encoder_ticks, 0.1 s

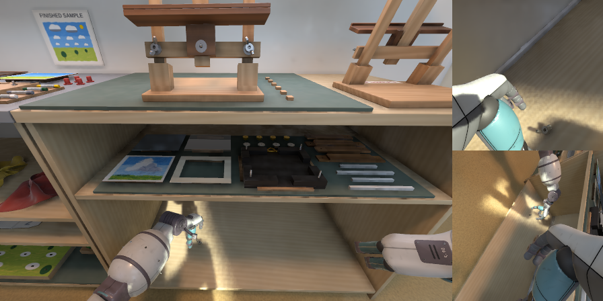R joints 52 114 -24 144 57 -32 -14, 585 -384 557, 44 -43 -79, 32 89 -31, 78, tips 21 9 153, 34 107 155, 9 107 154. L joints 77 18 -33 64 31 -46 -2, 942 157 128, 0 0 -100, -94 35 0, 61, tips 21 -3 153, 21 -114 155, 9 -55 93. Torso joints 15. Base. Head 0 30. Camera 356 0 969, 87 0 -50, 0 -100 0
2639,3349,1773,3691,2697,1688,1884,78,21,9,153,34,107,155,9,107,154,2928,2256,1675,2777,2403,1521,2023,61,21,-3,153,21,-114,155,9,-55,93,15,0,0,2048,2049,2390

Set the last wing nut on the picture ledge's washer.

2639,3349,1773,3691,2697,1688,1884,78,21,9,153,34,108,155,9,107,154,2930,2255,1673,2770,2411,1526,2013,48,21,-13,152,21,-104,154,9,-55,93,15,0,0,2048,2048,2390
